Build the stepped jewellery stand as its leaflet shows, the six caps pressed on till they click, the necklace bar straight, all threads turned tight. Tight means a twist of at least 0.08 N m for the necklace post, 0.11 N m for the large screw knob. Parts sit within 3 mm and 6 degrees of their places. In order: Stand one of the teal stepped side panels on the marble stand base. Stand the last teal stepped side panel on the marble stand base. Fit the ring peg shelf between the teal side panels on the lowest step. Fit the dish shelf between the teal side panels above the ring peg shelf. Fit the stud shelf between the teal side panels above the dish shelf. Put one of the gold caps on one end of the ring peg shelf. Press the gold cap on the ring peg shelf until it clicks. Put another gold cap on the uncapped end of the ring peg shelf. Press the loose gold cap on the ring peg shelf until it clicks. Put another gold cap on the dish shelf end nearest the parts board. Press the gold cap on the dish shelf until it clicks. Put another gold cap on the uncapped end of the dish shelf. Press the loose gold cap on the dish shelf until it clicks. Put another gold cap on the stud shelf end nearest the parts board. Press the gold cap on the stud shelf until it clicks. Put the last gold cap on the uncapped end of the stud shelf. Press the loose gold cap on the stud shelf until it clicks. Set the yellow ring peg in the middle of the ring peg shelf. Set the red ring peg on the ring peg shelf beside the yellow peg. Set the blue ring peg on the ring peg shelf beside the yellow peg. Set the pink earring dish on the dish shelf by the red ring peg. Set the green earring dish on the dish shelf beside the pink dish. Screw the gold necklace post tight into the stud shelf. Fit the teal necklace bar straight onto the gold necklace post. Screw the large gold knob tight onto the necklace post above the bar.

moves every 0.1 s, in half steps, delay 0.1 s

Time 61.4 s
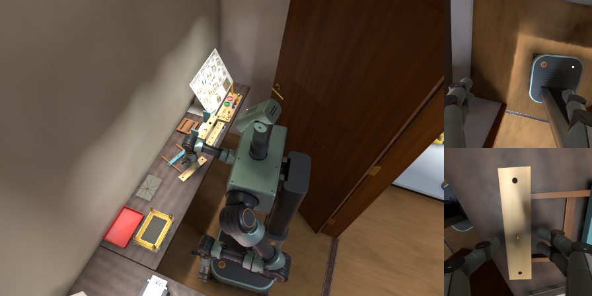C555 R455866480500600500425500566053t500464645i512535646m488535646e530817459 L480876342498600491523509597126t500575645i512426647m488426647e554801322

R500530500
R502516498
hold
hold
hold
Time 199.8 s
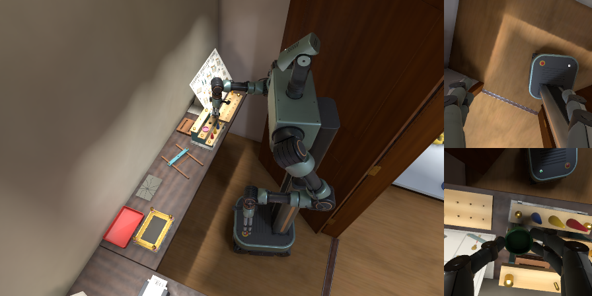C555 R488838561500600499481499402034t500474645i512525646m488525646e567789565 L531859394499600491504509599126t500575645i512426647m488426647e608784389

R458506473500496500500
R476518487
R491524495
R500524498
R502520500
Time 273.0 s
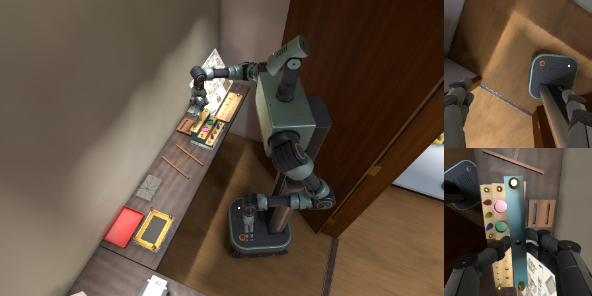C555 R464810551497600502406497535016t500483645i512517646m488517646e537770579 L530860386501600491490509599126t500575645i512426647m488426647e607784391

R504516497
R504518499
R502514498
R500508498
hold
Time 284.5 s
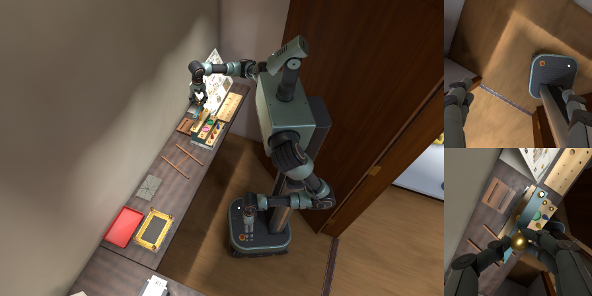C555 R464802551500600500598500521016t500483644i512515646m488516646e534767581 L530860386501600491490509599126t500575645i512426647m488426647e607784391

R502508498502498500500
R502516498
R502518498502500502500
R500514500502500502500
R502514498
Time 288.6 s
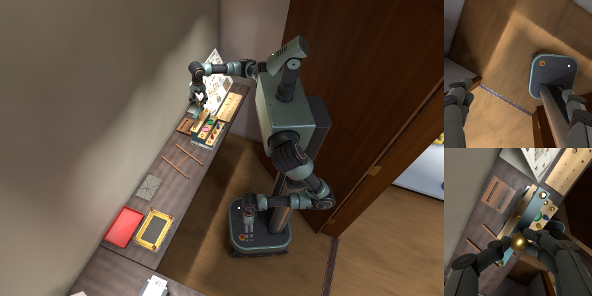C555 R464805551500600497598501522016t500483645i512515646m488516646e535766582 L530860386501600491490509599126t500575645i512426647m488426647e607784391

R502510498
R502508498500500500500
R502504498
hold
hold
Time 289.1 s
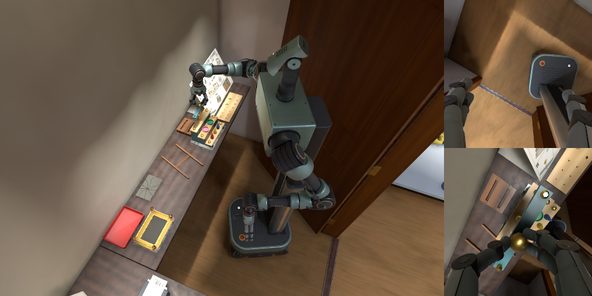C555 R464807552500600496598501521016t500483645i512515646m488516646e536767582 L530860386501600491490509599126t500575645i512426647m488426647e607784391

R502498500500546500500
R502498500500592500500
R502498500500612502500
R504498499500614502500
R504498499500614500500
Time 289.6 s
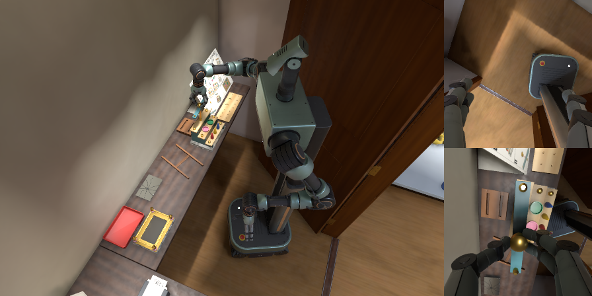C555 R464807552498600497595501469016t500482645i512515646m488516646e537765583 L530860386501600491490509599126t500575645i512426647m488426647e607784391

R504498499500614500500
R502498498500614500500
R502498498500612500500
R504498497500612500500
R504498497500614502500
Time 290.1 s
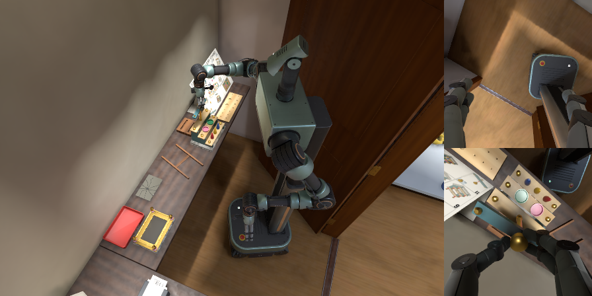C555 R464807552497600500531501405016t500482645i512515646m488516646e537766582 L530860386501600491490509599126t500575645i512426647m488426647e607784391

R504498497500612502500
R504498497500616500500
R502498498500614500500
R502498498500612500500
R501498496500614500500
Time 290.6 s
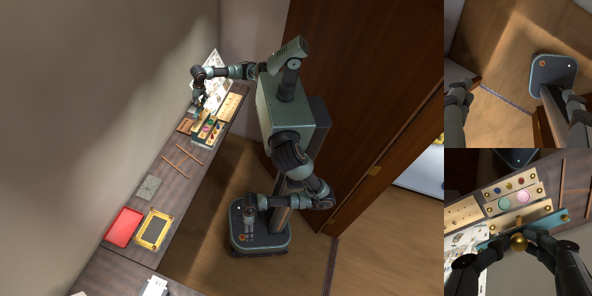C555 R465807552499600503426501432016t500482645i512515646m488516646e536770579 L530860386501600491490509599126t500575645i512426647m488426647e607784391

R501498496500612500500
R501498496500612502500
R500498498500614502500
R500498498500612500500
R502498498500614500500
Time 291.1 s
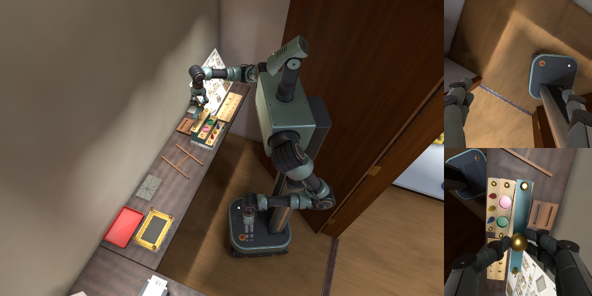C555 R465807551501600503402501520016t500482645i512515646m488516646e534773577 L530860386501600491490509599126t500575645i512426647m488426647e607784391

R502498498500614500500
R500498500500612500500
R500498500500614500500
R500498500500614500500t500515494i500491497m500488495
R500498500500614500500
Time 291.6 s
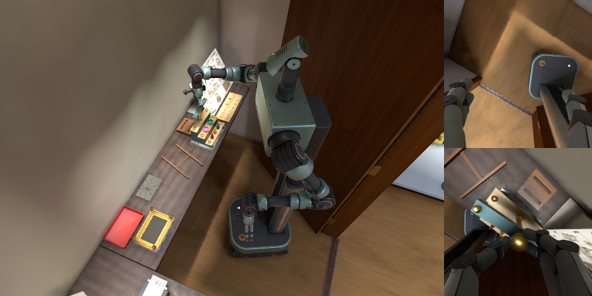C555 R464808551504600500477501597016t500482645i512515646m488516646e534772577 L530860386501600491490509599126t500575645i512426647m488426647e607784391

R500498500500614502500
R502498500500616502500
R502498500500606500500
R502498500498568500500
R502498498498526500500
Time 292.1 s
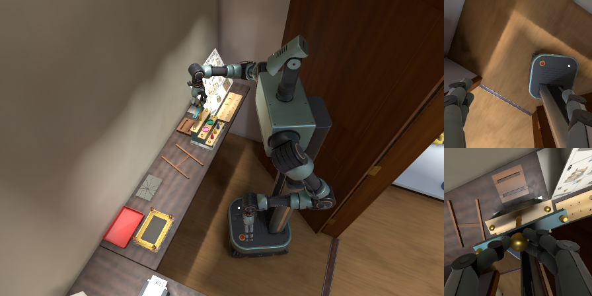C555 R464808551501600497572501570016t500483645i512515646m488516646e535769580 L530860386501600491490509599126t500575645i512426647m488426647e607784391

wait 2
Rt500511496i500493498m500491497
Rt500504499i500497499m500497499
Rt500499500i500501500m500501500
Rt500498500i500502500m500502500
Rt500497500i500503500m500503500
hold
R502498500
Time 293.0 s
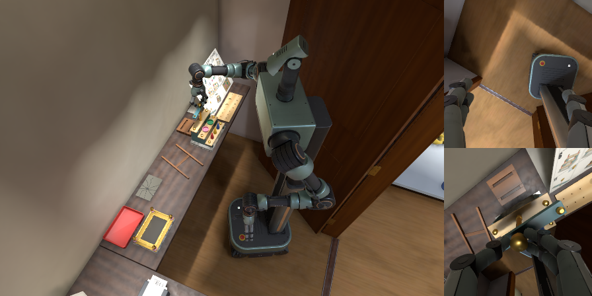C555 R464808551501600496579502561020t500480645i512517646m488518646e535768580 L530860386501600491490509599126t500575645i512426647m488426647e607784391

Rt500500499
R502498498500492500500i500502500
R502498498502454500500t500499500i500503500m500501500
R502498498502412500500t500499501
R502498498500390500500
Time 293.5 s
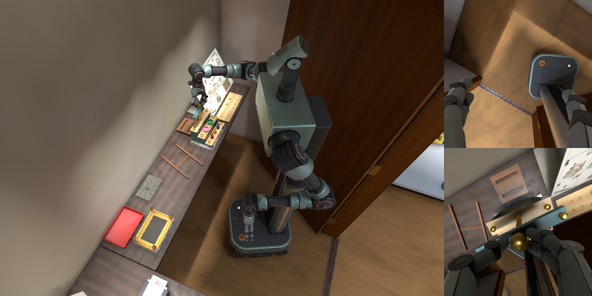C555 R464808551502600497563501577025t500479645i512520647m488520646e535769580 L530860386501600491490509599126t500575645i512426647m488426647e607784391

R503498495500388500500t500499501
R504498497500384500500
R504498497500384500500
R504498497500388500500
R504498497500388502500
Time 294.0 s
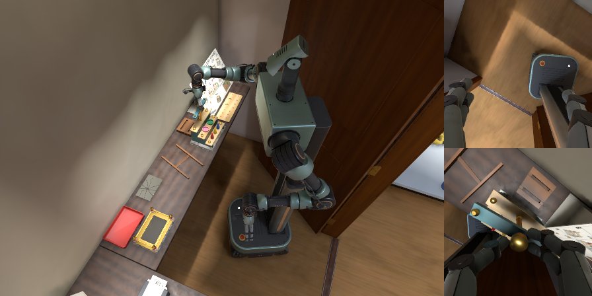C555 R464808551504600500466501594027t500477646i512521647m488521646e534772577 L530860386501600491490509599126t500575645i512426647m488426647e607784391

R504498497500384500500
R504498499500388500500
R504498499500388500500
R504498501500388500500
R504498501500384500500
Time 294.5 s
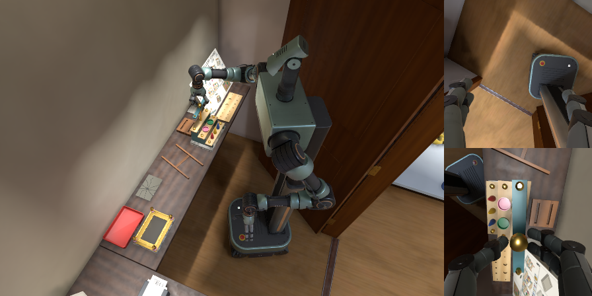C555 R465808551502600503401501517027t500477646i512521647m488521646e534773576 L530860386501600491490509599126t500575645i512426647m488426647e607784391

R502498500500386500500
R502498500502386500500
R502498502500386502500
R502498502500388500500
R502498502500386500500
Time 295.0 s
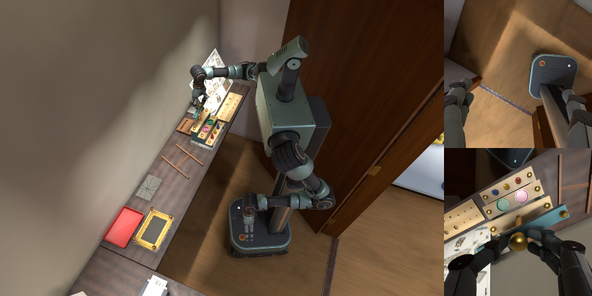C555 R465808552498600503436501423027t500477646i512521647m488521646e536770579 L530860386501600491490509599126t500575645i512426647m488426647e607784391

R500498500500386500500
R500496500500386500500
R500498498500388500500
R500498500500386500500
R500498498500384500500
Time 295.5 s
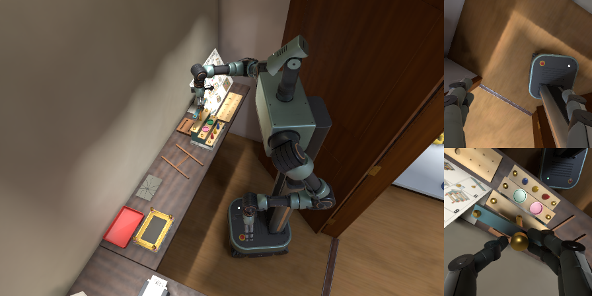C555 R464808552496600500533501406027t500477646i512521647m488521646e538766583 L530860386501600491490509599126t500575645i512426647m488426647e607784391

R500498498500384502500
R500498498500388502500
R500498498502388500500
R500498498502386500500
R499498496500394500500
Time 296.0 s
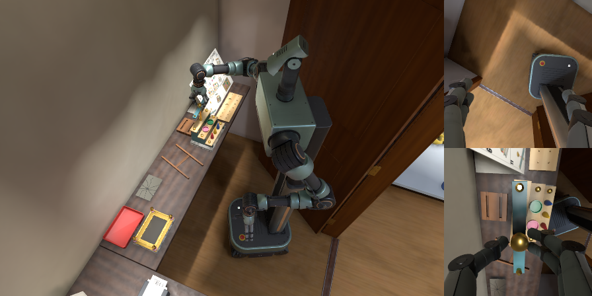C555 R464807552498600497598501482027t500477646i512521647m488521646e537765583 L530860386501600491490509599126t500575645i512426647m488426647e607784391

R502498498500432500500
hold
hold
hold
R502498498500500500500t500506500i500495500m500496500
hold
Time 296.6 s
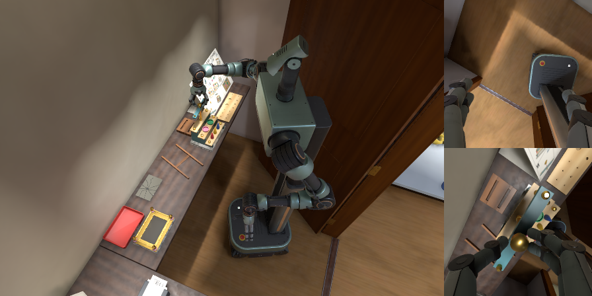C555 R464808552499600497598501522027t500477646i512521647m488521646e536767582 L530860386501600491490509599126t500575645i512426647m488426647e607784391

Rt500506500i500495500m500496500
Rt500501500i500499500m500500501
Rt500507497i500496498m500496498
Rt500512495i500491497m500491497
Rt500516493i500488496m500487495
Ri500489496
R502496498500524500500t500515493i500489496m500487495
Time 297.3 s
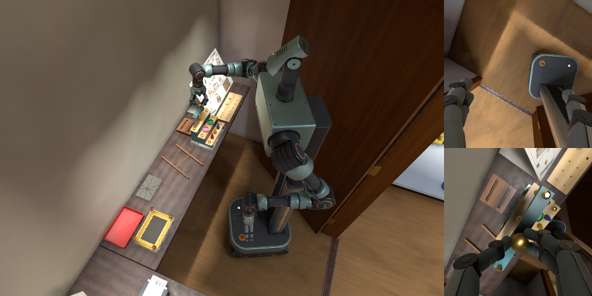C555 R464808552500600496598501522016t500484645i512516646m488518646e536767581 L530860386501600491490509599126t500575645i512426647m488426647e607784391

R502498500500568500500m500487496
R504498499500602502500t500515494
R504498499500614502500
R504498499500614500500
R504498499500612500500
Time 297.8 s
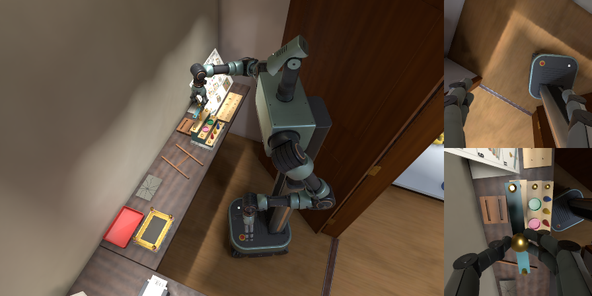C555 R464808552497600498587502450016t500484645i512516646m488518646e537765583 L530860386501600491490509599126t500575645i512426647m488426647e607784391

R504498497500614500500
R504498497500614500500
R504498497500614500500
R504498497500614500500
R504498497500614500500
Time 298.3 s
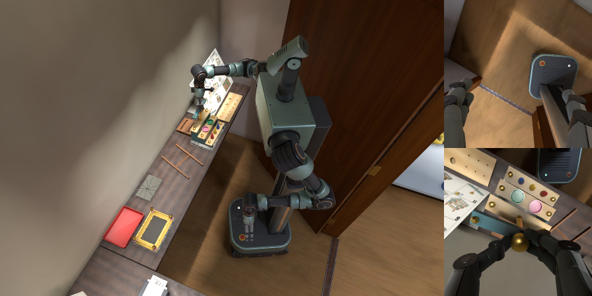C555 R464808552497600501511501401016t500484645i512516646m488518646e537766582 L530860386501600491490509599126t500575645i512426647m488426647e607784391

R502500498500612500500
R501500496500612500500
R502498498500614500500
R502500498500614500500
R502500498500614500500
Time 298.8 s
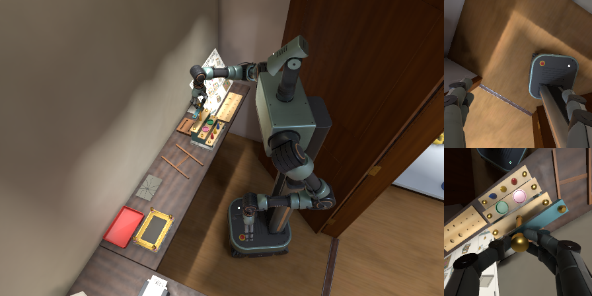C555 R465808551499600503414501449016t500484645i512516646m488518646e536771579 L530860386501600491490509599126t500575645i512426647m488426647e607784391

R501500496500612500500
R500500498500614500500
R500498498500612500500
R500500498500616500500
R500500498500614500500
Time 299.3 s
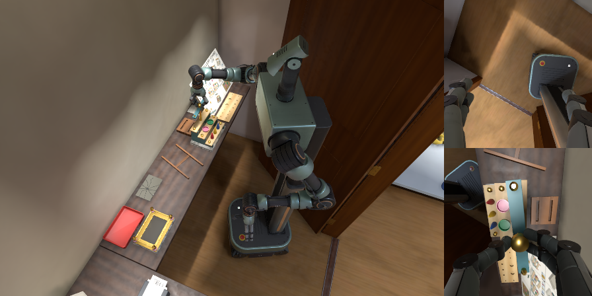C555 R465808551502600502408501539016t500484645i512516646m488518646e534773576 L530860386501600491490509599126t500575645i512426647m488426647e607784391

R500500498500612500500
R500500500500612500500
R500500500500614500500
R500500500500612500500
R500500500500616500500
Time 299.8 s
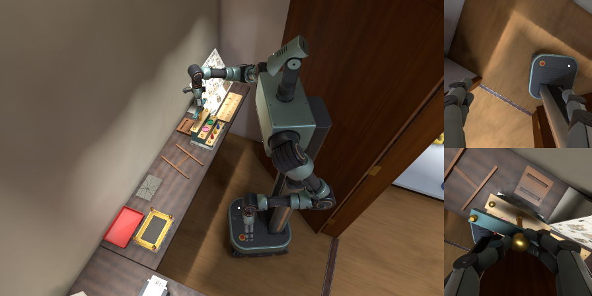C555 R464808551503600499498501600016t500484645i512516646m488518646e534772577 L530860386501600491490509599126t500575645i512426647m488426647e607784391

R502500502500614500500
R502500502500612500500
R502500500500588502500
R502500500500546502500
hold
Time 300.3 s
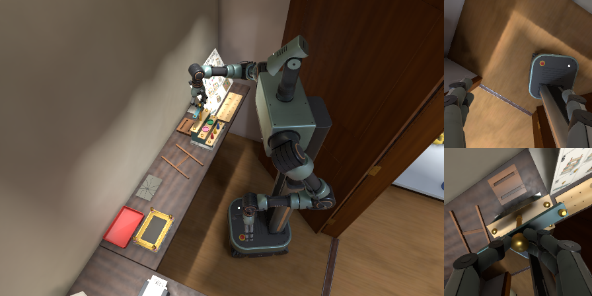C555 R464808551501600497578501562016t500484645i512516646m488517646e535769580 L530860386501600491490509599126t500575645i512426647m488426647e607784391

R502500498
hold
Rt500508498i500495499m500493498
Rt500499500i500499500m500499500
Rt500499500i500502500m500502500
Rt500498500i500503500m500503500
Rt500498500i500504500m500504500
hold
